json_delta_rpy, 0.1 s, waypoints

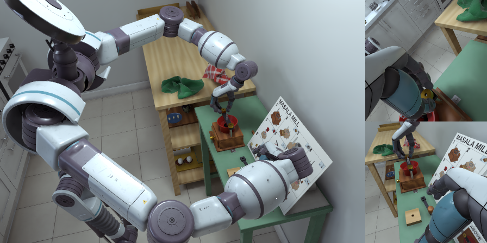R 676 -88 191, -54 19 -82, 34 94 0, 119, tips 21 -14 152, 30 130 154, 6 130 154. L 592 332 152, 3 -5 -100, 99 -16 4, 17, tips 23 -39 153, 34 -76 154, 9 -77 154. Base. Camera 516 -917 1111, -8 77 -63, 99 2 -11

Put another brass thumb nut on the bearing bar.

{"right": {"position": {"x": -0.3, "y": 0.6, "z": 0.4}, "rotation": {"roll": 0.0, "pitch": -0.2, "yaw": 0.0}, "thumb": {"thumb_x": -0.1, "thumb_y": 0.1, "thumb_z": 0.0}, "index": {"index_x": 0.0, "index_y": -0.1, "index_z": 0.0}, "middle": {"middle_x": -0.1, "middle_y": -0.1, "middle_z": 0.0}}, "left": {"position": {"x": -0.2, "y": 0.7, "z": 0.1}, "rotation": {"roll": 0.6, "pitch": 0.0, "yaw": -8.6}, "grip": 0.02, "thumb": {"thumb_x": -2.2, "thumb_y": -14.1, "thumb_z": -4.0}, "index": {"index_x": -1.0, "index_y": 4.0, "index_z": -1.0}, "middle": {"middle_x": -0.1, "middle_y": 5.8, "middle_z": -1.9}}, "base": {"forward": 0.1, "left": 0.0, "turn_left": 0.0}}
